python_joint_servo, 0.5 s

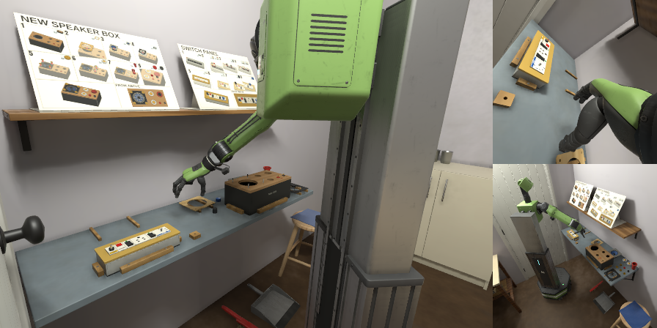R joints -42 62 96 -10 39, 328 -484 893, 18 -29 -94, 96 27 10, 88, tips 15 -3 124, 24 100 126, 6 101 125, -10 40 66. Torso joints 858. Base. Camera 202 492 1271, -10 -96 -25, -100 9 3
arm.servo_j([-0.729, 1.074, 1.670, -0.176, 0.673])
arm.gripper.move(0.088)
arm.move_thumb(0.015, -0.003, 0.124)
arm.move_index(0.024, 0.100, 0.126)
arm.move_middle(0.006, 0.101, 0.125)
arm.move_ring(-0.010, 0.040, 0.066)
torso.move(0.858)
base.move(0.000, 0.000, 0.000)

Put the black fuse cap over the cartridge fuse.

arm.servo_j([-0.762, 1.087, 1.615, -0.237, 0.976])
arm.gripper.move(0.046)
arm.move_thumb(0.015, 0.016, 0.124)
arm.move_index(0.024, 0.077, 0.126)
arm.move_middle(0.006, 0.077, 0.125)
arm.move_ring(-0.010, 0.040, 0.065)
